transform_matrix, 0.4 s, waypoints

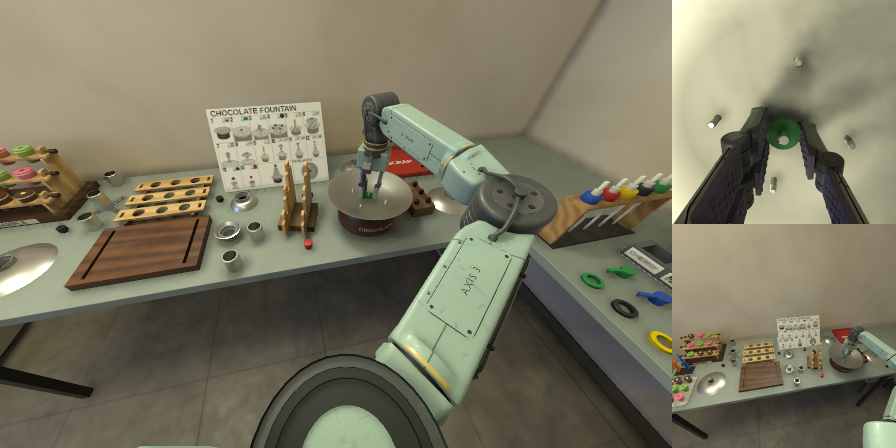R 820 -26 115, 0 0 -100, -26 -97 0, 25. Base. Camera 237 10 549, 70 9 -71, 12 -99 0
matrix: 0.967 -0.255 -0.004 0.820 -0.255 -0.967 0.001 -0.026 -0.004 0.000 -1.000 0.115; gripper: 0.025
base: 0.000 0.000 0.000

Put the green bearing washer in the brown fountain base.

matrix: 0.968 -0.252 0.005 0.820 -0.252 -0.968 -0.001 -0.026 0.005 0.000 -1.000 0.109; gripper: 0.016
